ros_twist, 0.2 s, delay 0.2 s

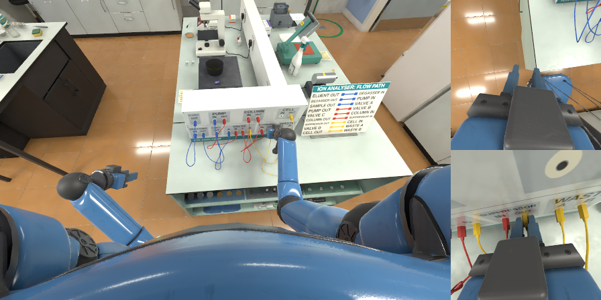R 644 -304 897, 68 0 -74, 0 -100 -1, 15. L 378 361 1028, 48 -15 -86, -30 -95 0, 30. Base. Camera 90 -4 1670, 50 -4 -86, -8 -100 0

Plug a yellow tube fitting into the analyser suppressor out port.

right_twist: {linear: {x: 0.001, y: 0.000, z: -0.006}, angular: {x: 0.00, y: -0.19, z: 0.01}}
right_gripper: {position: 0.000}
left_twist: {linear: {x: 0.000, y: 0.000, z: 0.000}, angular: {x: 0.00, y: 0.00, z: 0.00}}
left_gripper: {position: 0.030}
cmd_vel: {linear: {x: 0.002, y: -0.001}, angular: {z: 0.00}}
